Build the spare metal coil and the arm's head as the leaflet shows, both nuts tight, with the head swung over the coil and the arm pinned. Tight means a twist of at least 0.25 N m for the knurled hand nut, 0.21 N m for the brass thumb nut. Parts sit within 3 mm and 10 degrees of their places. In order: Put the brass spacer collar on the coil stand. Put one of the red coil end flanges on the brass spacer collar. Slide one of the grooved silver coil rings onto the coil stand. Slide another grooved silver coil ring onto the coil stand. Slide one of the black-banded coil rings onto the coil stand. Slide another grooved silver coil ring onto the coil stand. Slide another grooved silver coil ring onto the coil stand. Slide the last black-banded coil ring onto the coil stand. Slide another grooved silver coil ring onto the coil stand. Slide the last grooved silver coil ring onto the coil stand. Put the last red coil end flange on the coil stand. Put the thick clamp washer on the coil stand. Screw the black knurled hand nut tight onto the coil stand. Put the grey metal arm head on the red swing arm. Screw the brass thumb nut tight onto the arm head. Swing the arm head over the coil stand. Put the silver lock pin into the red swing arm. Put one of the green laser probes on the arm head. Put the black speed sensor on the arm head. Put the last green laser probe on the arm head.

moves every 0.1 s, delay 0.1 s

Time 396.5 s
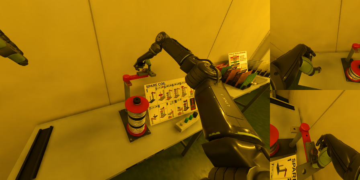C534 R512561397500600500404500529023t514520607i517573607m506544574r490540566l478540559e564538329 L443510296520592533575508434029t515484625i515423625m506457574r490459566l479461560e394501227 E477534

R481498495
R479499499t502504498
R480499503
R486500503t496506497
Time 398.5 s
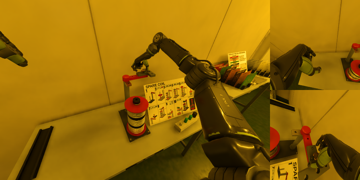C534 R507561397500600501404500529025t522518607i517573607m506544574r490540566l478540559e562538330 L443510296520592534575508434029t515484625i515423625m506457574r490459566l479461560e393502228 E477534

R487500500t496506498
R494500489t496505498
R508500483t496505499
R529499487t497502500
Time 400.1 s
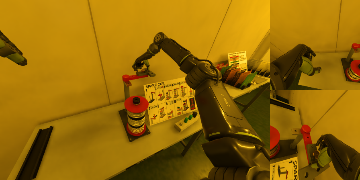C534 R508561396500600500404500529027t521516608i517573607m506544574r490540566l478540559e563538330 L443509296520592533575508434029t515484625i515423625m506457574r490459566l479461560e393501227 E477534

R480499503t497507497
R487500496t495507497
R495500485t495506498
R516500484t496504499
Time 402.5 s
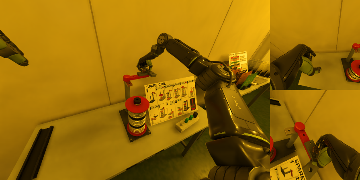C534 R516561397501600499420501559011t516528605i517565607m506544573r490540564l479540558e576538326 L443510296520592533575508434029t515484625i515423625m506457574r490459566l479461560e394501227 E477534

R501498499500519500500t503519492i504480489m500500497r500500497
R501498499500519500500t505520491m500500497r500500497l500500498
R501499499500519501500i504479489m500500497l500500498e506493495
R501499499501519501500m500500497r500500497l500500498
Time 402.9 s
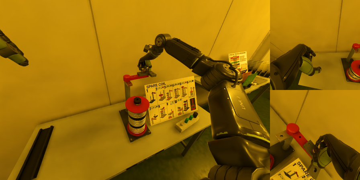C534 R516561397500600499439501580010t513529606i519564608m506544569r490540561l479540555e579536324 L443510296520592533575508434029t515484625i515423625m506457574r490459566l479461560e395501227 E477534

R501499499501519500500
R502500499500519500500t507520490i503479487m500500497r500501497l500501498
R502500500500519500500
R502500500500519500500t509520490m500500497l500501498
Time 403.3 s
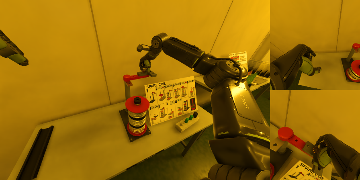C534 R516561397500600499463501593010t511529606i520564608m507544565r490541558l479541553e579534324 L443510296520592533575508434029t515484625i515423625m506457574r490459566l479461560e395501227 E477534

R502500499500519500500m500501498r499501498l500501498
R502500499500520500500
R502500500500520500500t512520490i501480488m500501499
R503500500501517500500r500502499
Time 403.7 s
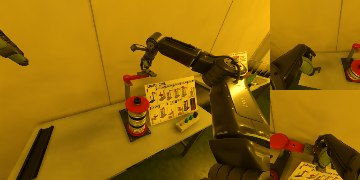C534 R515561396500600499490501600009t514529606i520562607m506545563r490542556l478542551e576532324 L443510296520592533575508434029t515484625i515423625m506457574r490459566l479461560e395501227 E477534

R505499500501510500500
Ri503484491
Rt498518492i503484492
hold
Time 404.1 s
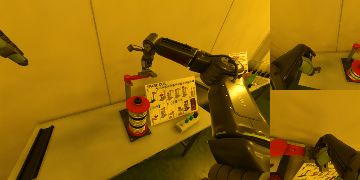C534 R515561396500600500498500600001t524535604i519557606m506545563r490543556l478542551e575531324 L444510296520592533575508434029t515484625i515423625m506457574r490459566l479461560e395501227 E477534

R503499499500500500500t497517491i503484491
Rt498517489i503484489
Rt497516490i503483489
hold
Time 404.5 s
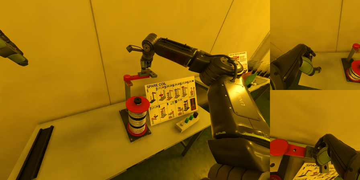C534 R514562396501600500498500600000t523542603i519552605m507545563r490543556l478542551e574531324 L444510296520592533575508434029t515484625i515423625m506457574r490459566l479461560e395501227 E477534

R506498500t497514491i503485490
R507498500t498511493i502488492m500500501r500500501
R510497501499501501500t497500500i500501498m500499505r500500503l501498502
R512497501t496486502i498516501m500498508r500498507l500499505
Rt495479503i497520502m500500506r500497508l500498505
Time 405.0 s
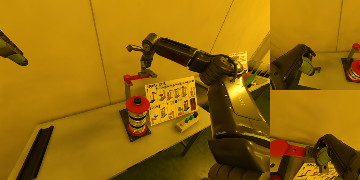C534 R515561396500600500499500600000t524541604i520552606m507544566r490543558l479540552e575531324 L444510296520592533575508434029t515484625i515423625m506457574r490459566l479461560e395501227 E477534

Rt494478502i497522501m500500503r500498506l500499504
Rt492483501i498511501m500500504r500499503l500500502
Rt490489500i499503500r500500502l501500502
Rt488493499i500498500
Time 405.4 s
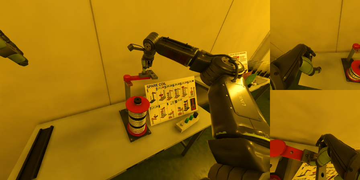C534 R516561396500600500500500600024t525520607i516575608m507543572r490540565l478539557e575531324 L444510296520592533575508434029t515484625i515423625m506457574r490459566l479461560e395501227 E477534

Rt486496499l500500502
Rt486498498l500500502
hold
Rt488500497
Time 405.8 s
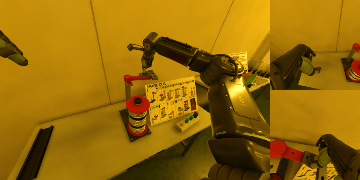C534 R515561396500600500500500600026t520517607i517572608m507543574r490540566l478539559e575531324 L444510296520592533575508434029t515484625i515423625m506457574r490459566l479461560e396501227 E477534

Rt488500497
Rt489501497
Rt489501497
Rt489502497
hold
Rt489502497
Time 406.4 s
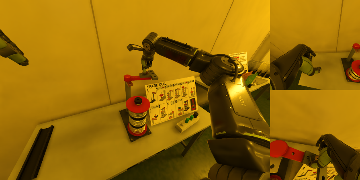C534 R515561396500600500500500600023t518520606i517572608m507543574r490540566l479539560e575531324 L444510296520592533575508434029t515484625i515423625m506457574r490459566l479461560e396501227 E477534

R510498501
R510496501t489502497
R510494501t490502498
R511490501t490503498
R511487500
R510488500t491503498
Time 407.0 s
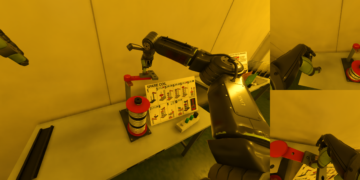C534 R516558396500600500501499600021t516522605i517572608m507543574r490540566l479539560e575530324 L444510296520592533575508434029t515484625i515423625m506457574r490459566l479461560e396501227 E477534

R503492499499493501500t501500501
R497496499500485500500t505499502
R497498500500475500500t507499502
R498498499500465500500
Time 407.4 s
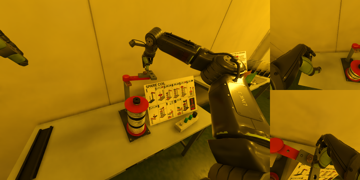C534 R516556397500600500485500599021t513522605i517572608m507543574r490540566l479539560e575531324 L443510296520592533575508434029t515484625i515423625m506457574r490459566l479461560e394501227 E477534

R500498499500460500500e506510501
R501498499500459501500
R500498500501459501500
R499499500501459500500
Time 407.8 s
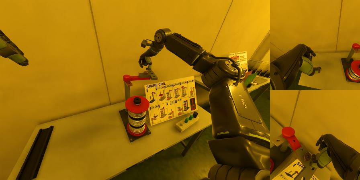C534 R516556397500600499432501573021t516522606i517572608m507543574r490540566l479539560e575536326 L443510296520592533575508434029t515484625i515423625m506457574r490459566l479461560e394501227 E477534

R498499499501464500500
R498499499501472500500
R500498498500482499500
R500498498500492499500
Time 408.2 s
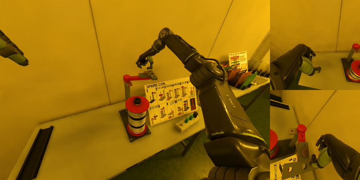C534 R516556397500600500405500533021t516522606i517572608m507543574r490540566l479539560e565536329 L443510296520592533575508434029t515484625i515423625m506457574r490459566l479461560e395501227 E477534

hold
hold
hold
hold
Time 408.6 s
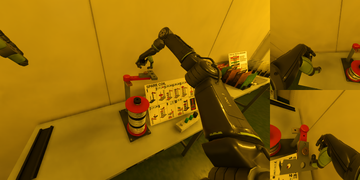C534 R516556397500600499404501529021t516522606i517572608m507543574r490540566l479539560e564536329 L444510296520592533575508434029t515484625i515423625m506457574r490459566l479461560e394501227 E477534

hold
hold
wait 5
R502499490
R504500482e528504493
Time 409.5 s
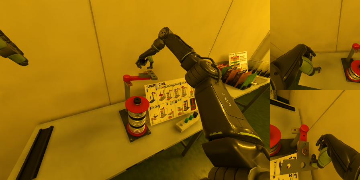C534 R517556396501600500404501529021t516522606i517572608m507543574r490540566l479539560e566537328 L443510296520592533575508434029t515484625i515423625m506457574r490459566l479461560e395501227 E477534

R504503480501500501500
R503506483
R501509490
R500510496
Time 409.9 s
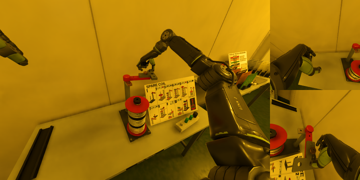C534 R518559390500600501404500529021t517522606i517572608m507543574r490540566l479539560e577539326 L443510296520592533575508434029t515484625i515423625m506457574r490459566l479461560e394501227 E477534

R499507499
hold
hold
hold
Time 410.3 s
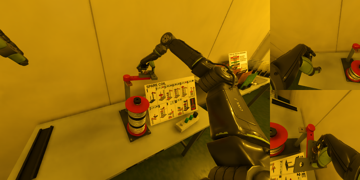C534 R518561390500600500404500529021t517522606i517572608m507543574r490540566l479539560e578541326 L443510296520592533575508434029t515484625i515423625m506457574r490459566l479461560e395501227 E477534

hold
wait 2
Rt501505500i501495500
hold
Ri501495500
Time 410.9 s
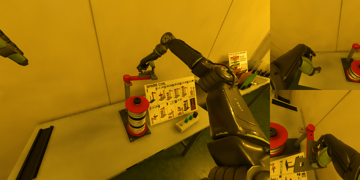C534 R518561390500600500404500529018t517524606i517570608m507543574r490540566l479539560e578541326 L443510296520592533575508434029t515484625i515423625m506457574r490459566l479461560e394501227 E477534

R499499498500501500500i500495500
R499499498500507500500i500495500
R500499499500514500500t499497500i500495500
R501499498500517500500t500505498i501494497m500500499r500500499l500500499
